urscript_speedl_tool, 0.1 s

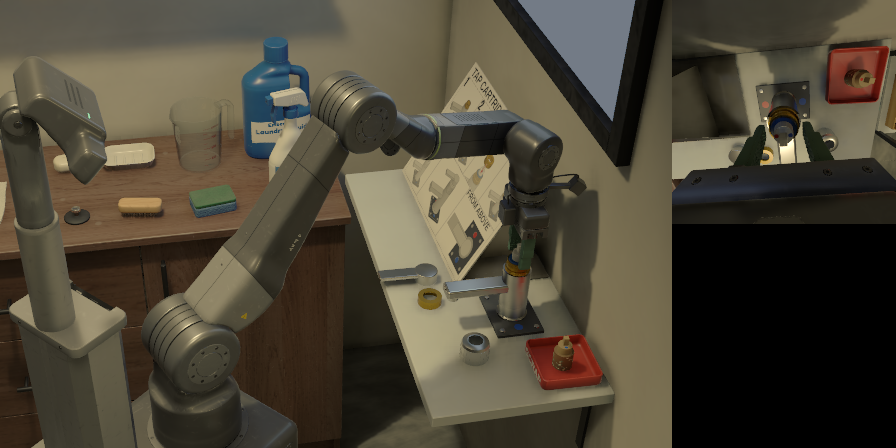R 344 1175 1526, 0 100 0, 19 0 -98, 48. Base. Camera 2183, 1 59 81, 100 -1 0

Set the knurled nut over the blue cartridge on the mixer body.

speedl(in_tool([0.001, 0.001, -0.034, -0.01, 0.01, 0.09]), a=5)
rq_move(145)
set_base([0.000, 0.000, 0.00])
